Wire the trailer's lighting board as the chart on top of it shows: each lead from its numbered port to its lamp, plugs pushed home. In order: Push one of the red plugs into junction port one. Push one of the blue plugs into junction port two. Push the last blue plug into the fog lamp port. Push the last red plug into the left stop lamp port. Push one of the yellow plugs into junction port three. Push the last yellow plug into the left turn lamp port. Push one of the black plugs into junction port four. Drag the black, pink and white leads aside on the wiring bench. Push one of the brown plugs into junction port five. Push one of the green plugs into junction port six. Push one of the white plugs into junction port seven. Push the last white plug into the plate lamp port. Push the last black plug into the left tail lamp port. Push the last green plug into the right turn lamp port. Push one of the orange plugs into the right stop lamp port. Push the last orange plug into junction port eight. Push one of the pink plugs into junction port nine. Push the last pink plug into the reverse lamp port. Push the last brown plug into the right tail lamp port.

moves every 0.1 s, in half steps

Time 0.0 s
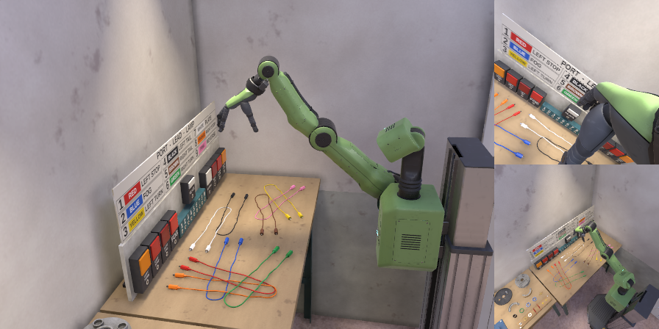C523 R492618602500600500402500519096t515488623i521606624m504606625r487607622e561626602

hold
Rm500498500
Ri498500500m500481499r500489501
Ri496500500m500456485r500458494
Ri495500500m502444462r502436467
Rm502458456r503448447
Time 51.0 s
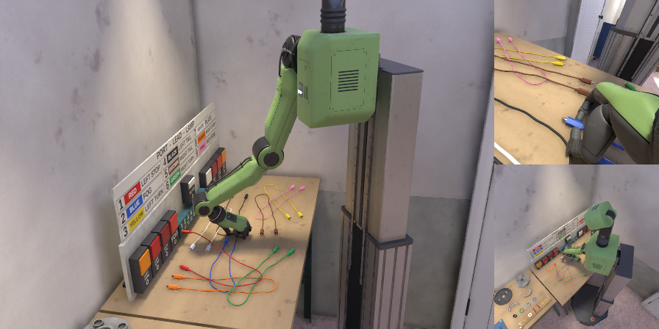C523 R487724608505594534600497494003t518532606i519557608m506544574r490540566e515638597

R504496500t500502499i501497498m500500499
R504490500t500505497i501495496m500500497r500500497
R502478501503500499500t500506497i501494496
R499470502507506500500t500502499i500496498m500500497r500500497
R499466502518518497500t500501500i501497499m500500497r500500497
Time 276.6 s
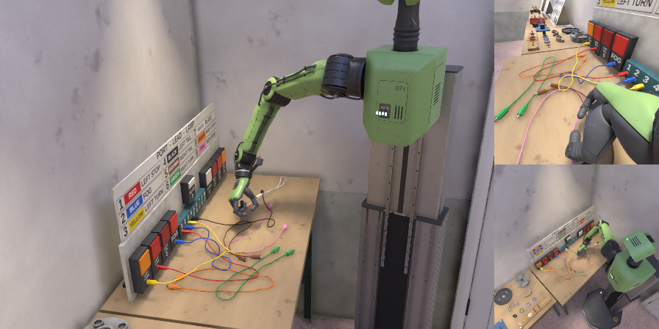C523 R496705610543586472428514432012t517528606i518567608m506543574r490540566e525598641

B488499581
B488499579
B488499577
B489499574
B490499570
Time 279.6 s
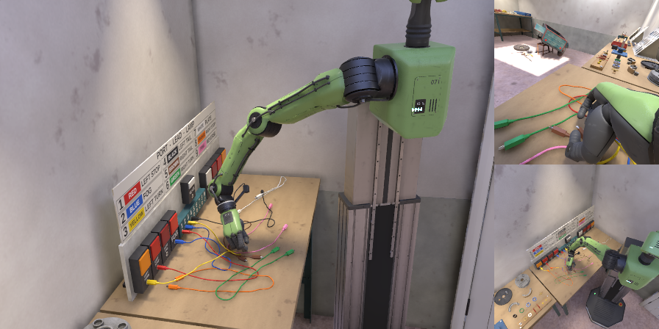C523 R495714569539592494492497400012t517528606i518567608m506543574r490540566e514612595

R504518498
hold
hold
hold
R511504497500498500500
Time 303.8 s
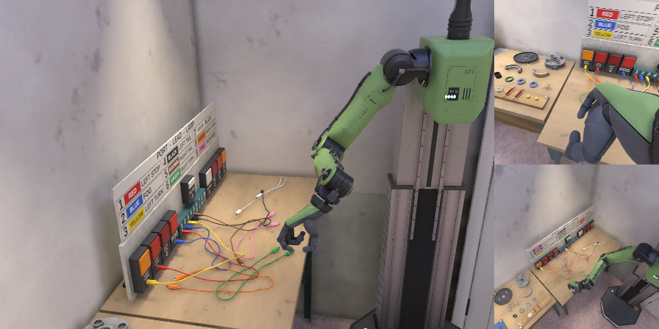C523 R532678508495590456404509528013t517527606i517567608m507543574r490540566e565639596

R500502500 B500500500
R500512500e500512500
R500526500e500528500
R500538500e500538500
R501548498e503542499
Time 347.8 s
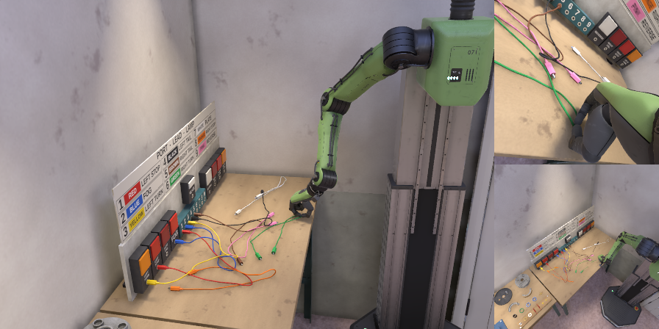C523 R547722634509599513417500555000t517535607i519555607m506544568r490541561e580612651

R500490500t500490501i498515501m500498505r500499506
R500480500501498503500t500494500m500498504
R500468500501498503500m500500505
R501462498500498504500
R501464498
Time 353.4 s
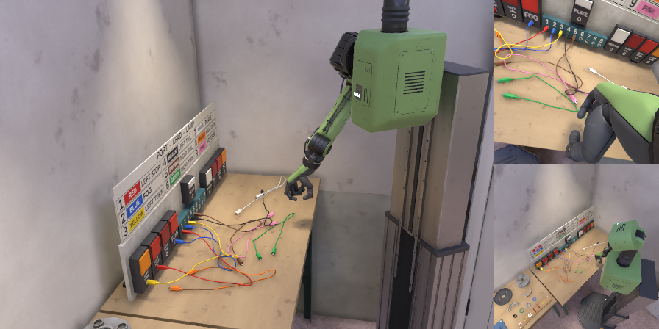C523 R544694614515595472415527546013t517527607i517567608m506543574r490540566e603593652

hold
hold
hold
hold
hold
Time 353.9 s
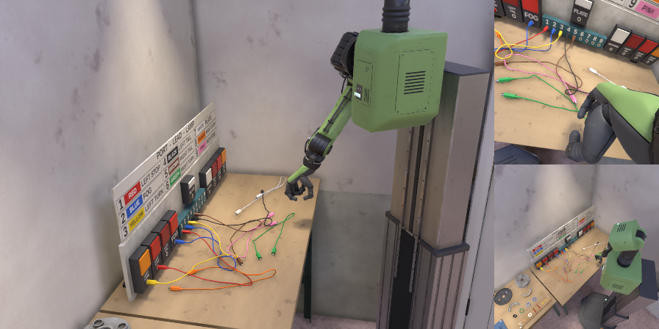C523 R545694614514595472415526546013t517527607i517567608m506543574r490540566e603594652

hold
R500502500 B500500500
R500512500e500512500
R500530500e499530502
R500544500e501544498
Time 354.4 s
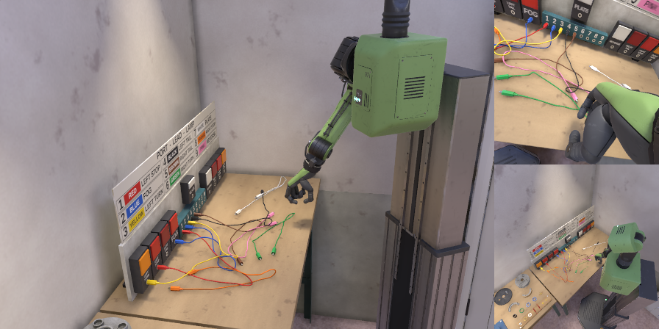C523 R545699614514595472415526546013t517527607i517567608m506543574r490540566e603597651

R498548499e505550496
R498546499e502548497
R500538500e495538504
R500522500e494522506
hold
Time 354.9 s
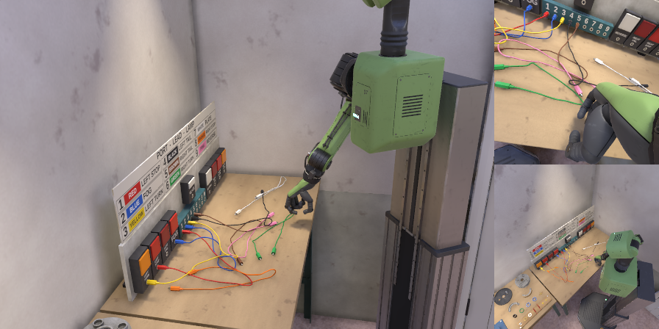C523 R545708614514595472415526546013t517527607i517567608m506543574r490540566e603608652

hold
hold
hold
hold
R481498478499492506500
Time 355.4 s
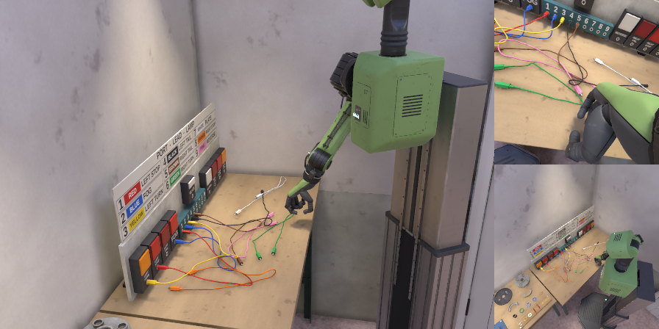C523 R544708614514595472415526545013t517527607i517567608m506543574r490540566e603608652

R459496453496484514500
R442492431493478522500
R431490419493474526500
R424496414495476530500
R427504417495480530500
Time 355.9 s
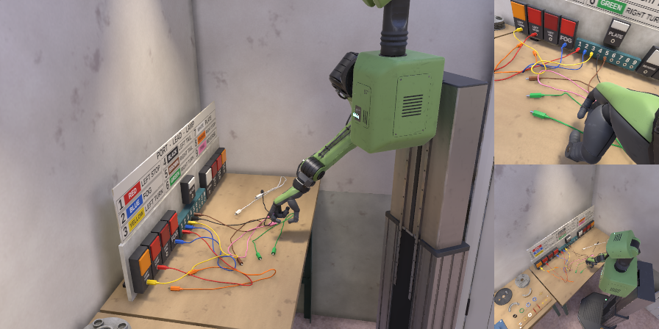C523 R526707593498595469403507525013t517527607i517567608m506543574r490540566e608624639

R442522431498484525500
R461538449501490517500
R480540468
R492534486
R499520497
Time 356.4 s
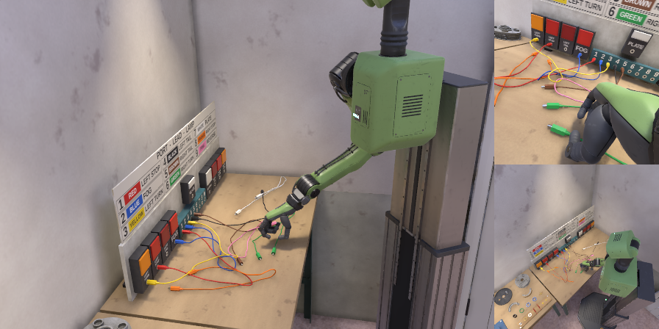C523 R518716583490595469402496519013t517527607i517567608m506543574r490540566e609639621

hold
hold
hold
R499502490
R499506483
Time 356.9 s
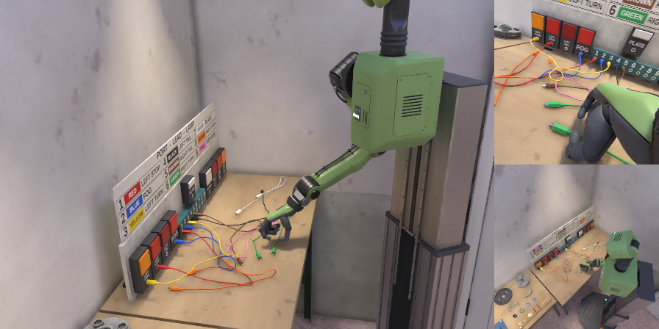C523 R519716582491594469402497519013t517527607i517567608m506543574r490540566e609640619

R498510477
R496514476500498500500
R496518481
R499524487
R500522493
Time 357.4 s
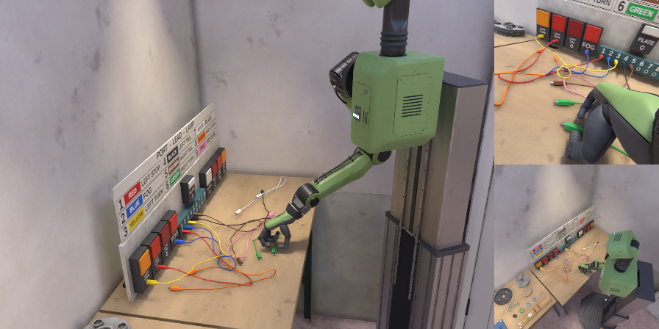C523 R518721577491595469402496519013t517527607i517567608m506543574r490540566e609644612

R501520498500500500500
R500514500
R500510500
hold
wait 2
R500504500t500504500i500496500
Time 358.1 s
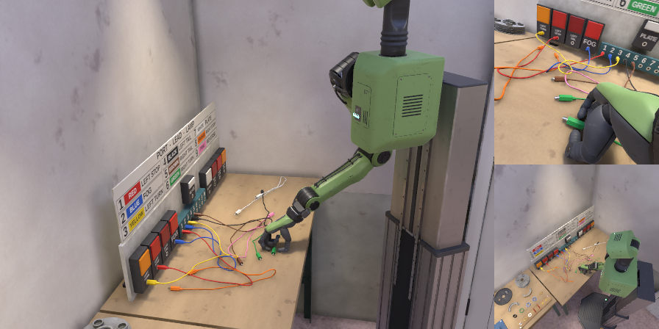C523 R518724577491595469402496519012t517527606i517567608m506543574r490540566e608645610

Rt500505500i501495500
Ri501495500
R497504501i501495500
Ri500495500
Ri500495500
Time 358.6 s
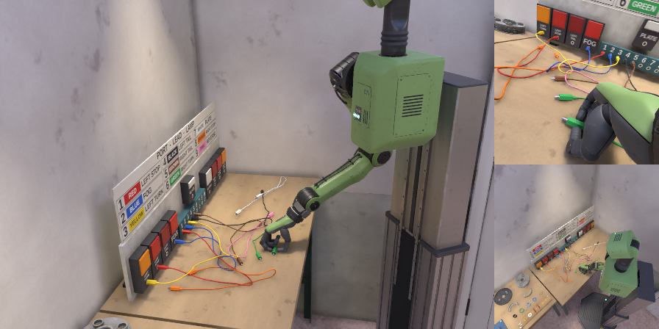C523 R518724577491595469402496519004t518532606i518560608m506543574r490540566e608645610

Rt499502501i500494500
R499502502t499500500i500498499
R500498500t500503498i501496497m500500498r500500499
R500492500t500506497i501494495m500500497r500500497
R500480500i501495497m500500497
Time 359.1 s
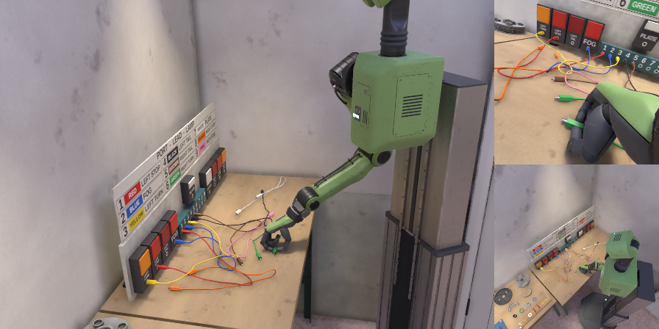C523 R518724577491595469402496519002t518533606i518557607m506543572r490540565e608645611

R500472500t500502499i500498499m500500497r500500497
R500466500t500501499m500500497r500500497
R500466500m500500497
R500470500m500500497r500500497
R500476500m500500497r500501498
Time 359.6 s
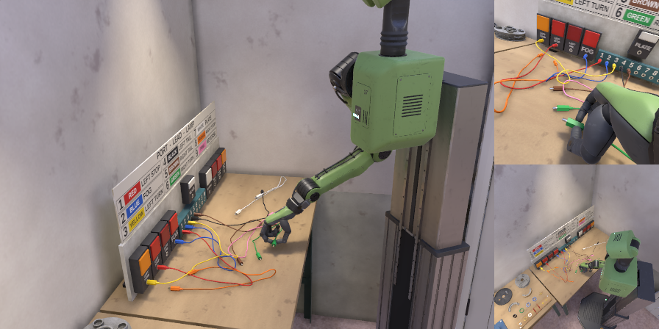C523 R518715577491595469402497518002t518534606i518558607m506543568r490541560e610642615

R501486498
R501496498
hold
hold
hold
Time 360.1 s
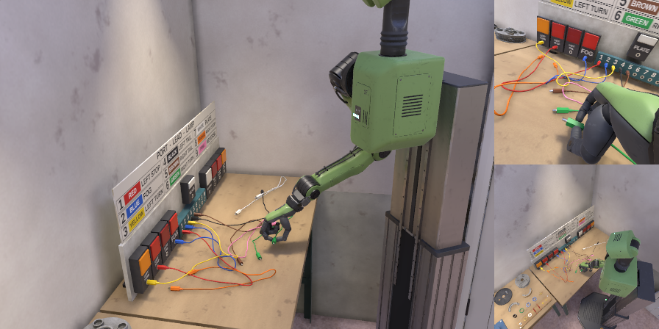C523 R518713577491595469402497518002t518534606i518558607m506543566r490541559e610642615

R485476498498502503500t501503498i501496498m500501500
R469450497497504505500t501507496i502492496m500501499r500501499
R453430496494506506500t501508496m500501498r500501498
R441420496493510507500t500509496i501490496
R431416497492516505500i501490496m500501498r500501498
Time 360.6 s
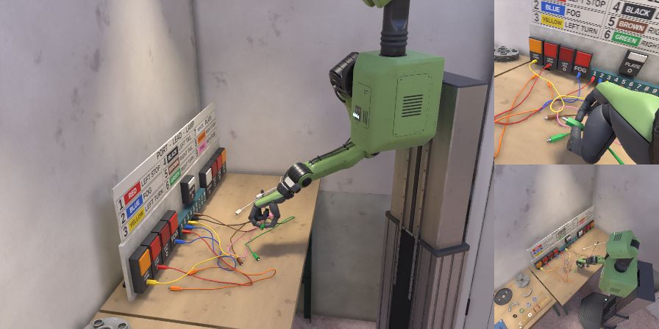C523 R506697576484592465403493525001t518534606i518557608m506545564r490542557e604641621

R423422499489524503500t500510495
R417438505485536498500t501512493i502489494
R416452509481544493500t502515491i503487492
R428466509484542492500t502517490i503485491
R446480511486536491500t502519488i504483489
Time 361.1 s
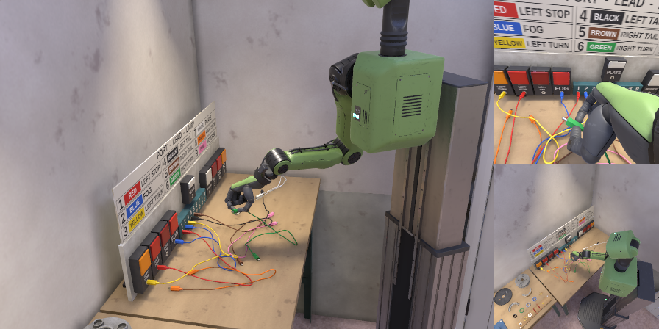C523 R485683578475588459418503557001t518534606i519556608m506545563r490543556e586647619

R470490507492522495500t502518489i504484490
R491496504498506499500t501514492i502488493m500500499r500501499
Rt501510494i502491495
Rr500500499
Rr500499500
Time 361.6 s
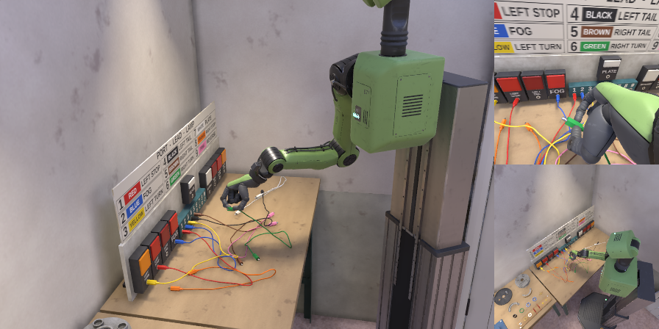C523 R483682578474587459421505562001t518534606i520556609m506545562r490544555e582648618

hold
hold
B502500495
B505500482
B510500465
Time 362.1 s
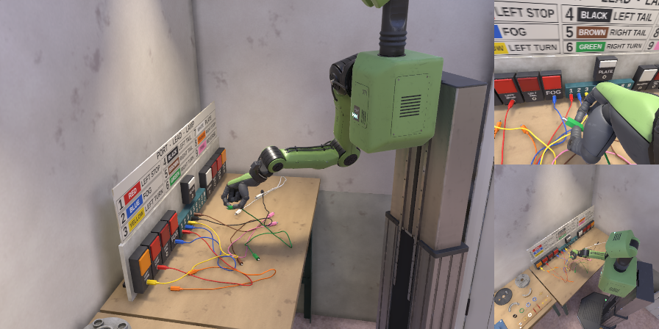C523 R483682582472587460424505564001t518534606i519556609m506545562r490543555e582648618

R499500502 B515499450
B518499440
B519499436
B519499436
R502500501 B518499441
